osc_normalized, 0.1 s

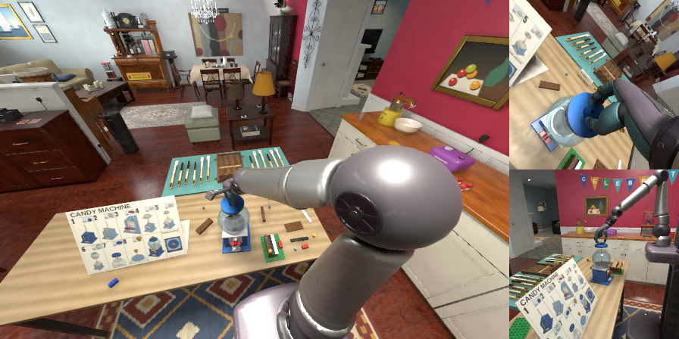R 467 143 303, -1 1 -100, 96 29 -1, 23, tips 14 27 124, 23 64 125, 6 66 125, -10 43 56, -22 41 51. Base. Camera 24 138 853, 73 -15 -66, -20 -98 0

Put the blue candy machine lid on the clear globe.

[0.000, 0.000, -0.012, 0.000, 0.000, 0.000, 0.82, 0.000, 0.000, 0.000, 0.000, 0.000, 0.000, 0.000, 0.000, 0.000, 0.000, 0.000, 0.000, 0.000, 0.000, 0.000, 0.000, 0.000, 0.000]
